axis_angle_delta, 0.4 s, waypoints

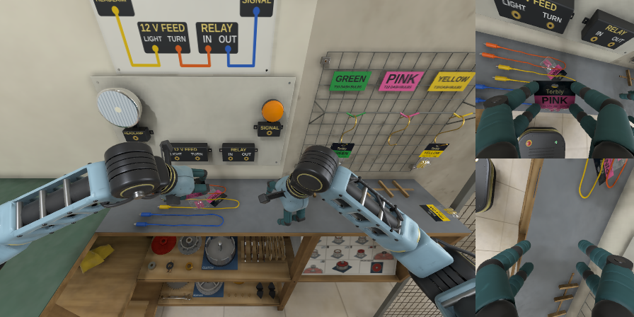R 480 -120 89, 36 9 -93, 88 30 37, 66, tips 19 -41 131, 19 41 131, -19 41 131, -19 -41 131. L 481 125 159, 59 -17 -79, 7 -96 26, 44, tips 19 30 131, 19 -30 131, -19 -30 131, -19 30 131. Base. Head 0 37. Camera 139 5 516, 80 0 -61, 0 -100 0

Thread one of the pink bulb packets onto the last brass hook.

right position: 0.0 -0.3 -0.1; rotation: 0.98 0.22 -0.01 0.2; gripper: 6.6; thumb: 0.0 0.1 0.0; index: 0.0 0.0 0.0; middle: 0.0 0.0 0.0; ring: 0.0 0.0 0.0
left position: 0.0 -0.3 0.0; rotation: 0.99 0.13 -0.02 0.4; gripper: 2.9; thumb: 0.0 -0.9 -0.2; index: 0.0 1.3 -0.3; middle: 0.0 1.3 -0.3; ring: 0.0 -1.4 -0.3
base: 0.6 -5.7 -1.8
